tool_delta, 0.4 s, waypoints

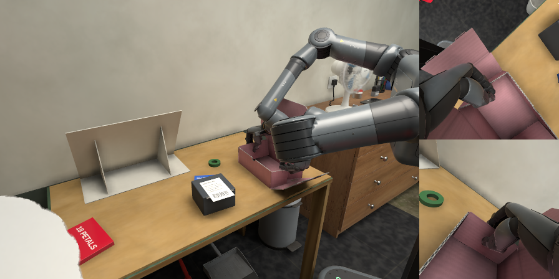R 174 520 1054, -8 98 20, -41 -22 88, 11, tips 16 29 123, 24 56 124, 6 56 123, -13 42 58. L 263 505 858, -42 64 64, -19 -75 63, 0, tips 17 -40 123, 24 -51 124, 6 -49 123, -13 -46 118. Base. Camera 592, -1 41 91, 100 3 0

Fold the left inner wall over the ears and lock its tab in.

R500497515513500500489t504527490i499488495m500489495r500501499 L500498502500500500500t501498499i500502500m500499501r499495503 B500500500
